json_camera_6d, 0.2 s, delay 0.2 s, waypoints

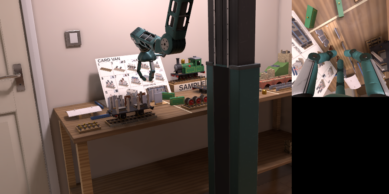R 14 -103 1592, 7 97 24, -50 24 -83, 23, tips 0 -20 152, 17 10 152, -17 10 152. Base. Camera 436, -7 -97 -24
{"arm": {"position": [0.014, -0.103, 1.592], "rotation": [0.861, 0.065, -0.504, -0.503, 0.244, -0.829], "gripper": 0.023, "thumb": [0.000, -0.020, 0.152], "index": [0.017, 0.010, 0.152], "middle": [-0.017, 0.010, 0.152]}, "base": [0.000, 0.000, 0.000]}

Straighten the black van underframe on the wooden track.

{"arm": {"position": [0.040, -0.079, 1.679], "rotation": [0.830, 0.090, -0.551, -0.554, 0.243, -0.796], "gripper": 0.024, "thumb": [0.000, -0.020, 0.153], "index": [0.018, 0.010, 0.152], "middle": [-0.018, 0.010, 0.152]}, "base": [0.000, 0.000, 0.000]}
